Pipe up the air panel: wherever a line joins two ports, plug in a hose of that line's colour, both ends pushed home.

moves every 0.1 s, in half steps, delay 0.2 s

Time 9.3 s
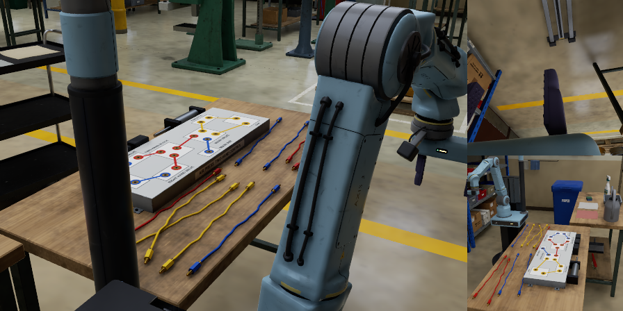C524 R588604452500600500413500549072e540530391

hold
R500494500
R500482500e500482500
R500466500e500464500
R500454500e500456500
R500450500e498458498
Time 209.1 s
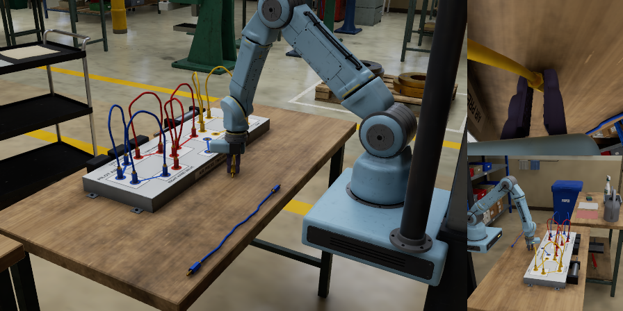C524 R503667591499599487600500492012e531544577

R498454508520486498500
R494452518526480498500
R492450530528478500500
R492448542530478502500
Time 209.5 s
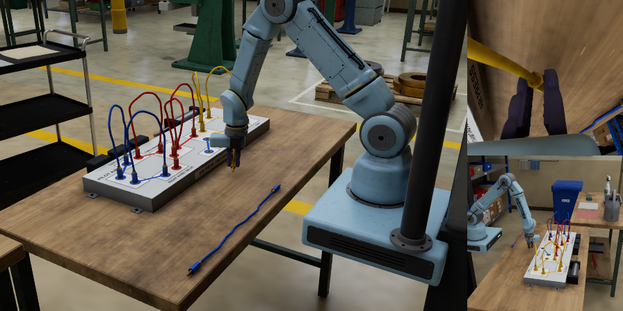C524 R503660592500600498600500500012e532537566

R488452548528478504500e504482454
R486458552528478504500
R486462556530478506500
R486462558530478508500
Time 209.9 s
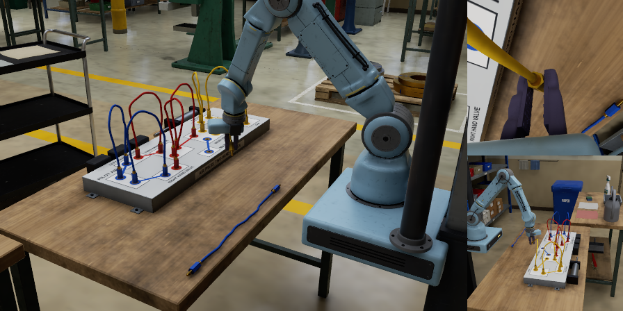C524 R501650600497599516599500515012e534533558

R486466560528478508500
R484472562526478508500
R484478564526478510500
R486484564526478512500
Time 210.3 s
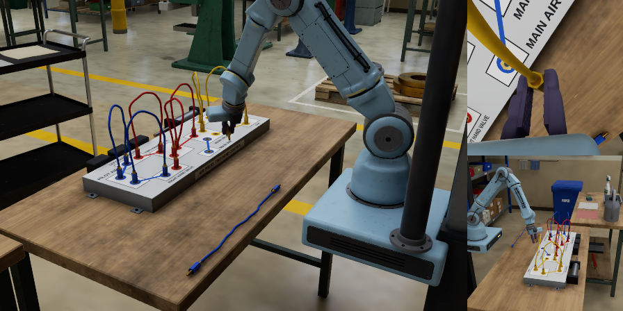C524 R498642613488592536595500531012e534531554

R484490566526478514500
R482496566526478514500
R482502566526478514500
R482508562524478516500
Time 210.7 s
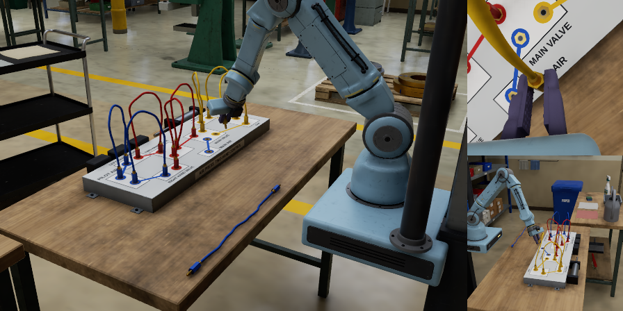C524 R495638627473582550588501547012e533533558

R482514554524478518500
R480518546522478518500e484538550
R480520532522478518500e486538550
R484524524520480518500e484542544
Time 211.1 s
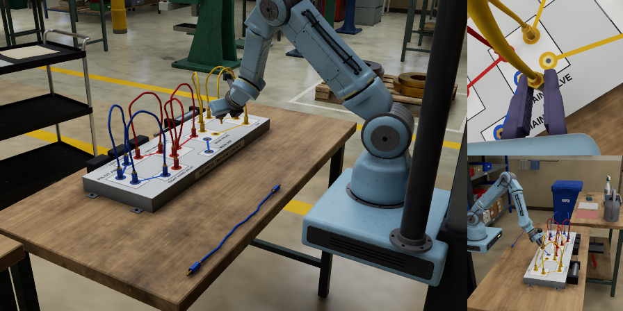C524 R491640640455568558579500561012e529540566

R484526518512488510500
R484524514504494504500
R492514508
R498504502
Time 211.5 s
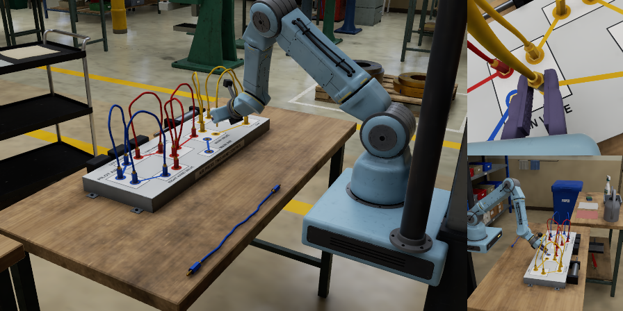C524 R487645647440554560571500571012e526548575

hold
hold
R502510500
R502520498
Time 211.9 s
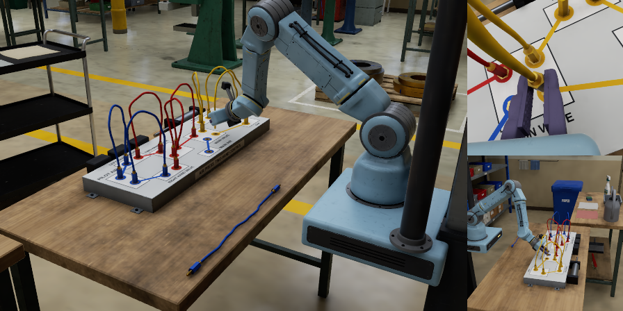C524 R485647648440553559570500571012e525550577

R500520498
R500514500
R500514500
R500518500
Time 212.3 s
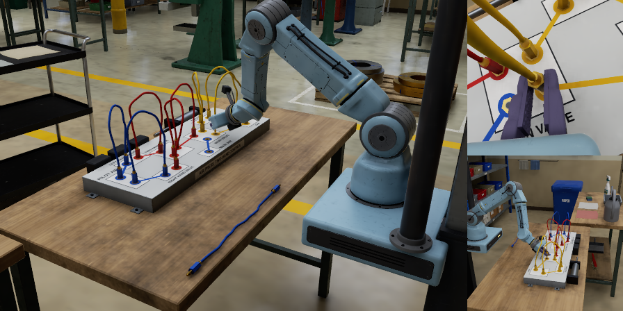C524 R486650647440553559570500571012e524553577

R500518500
R500518500
R498514500
hold
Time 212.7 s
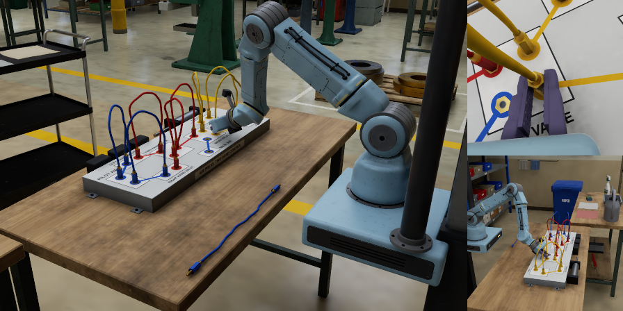C524 R486653647440553559570500571012e522555578

hold
R498516500
R500528500
R500538500
R500542500
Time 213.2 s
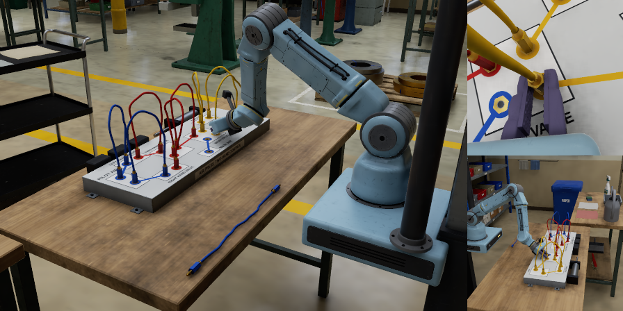C524 R486654647439553560570500571012e521557579

R500542500
R500540500
R500528500
R500516500
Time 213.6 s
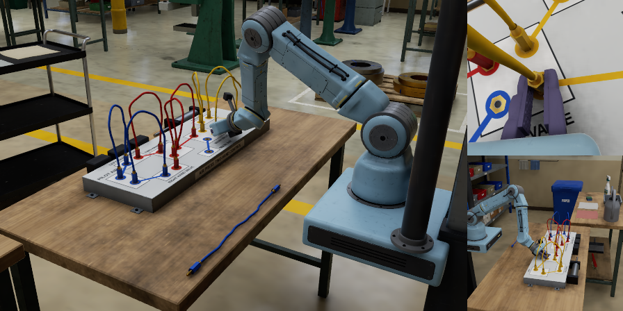C524 R486655648438551560570501572012e521559580

R500504500
R500496500
R500494500
hold
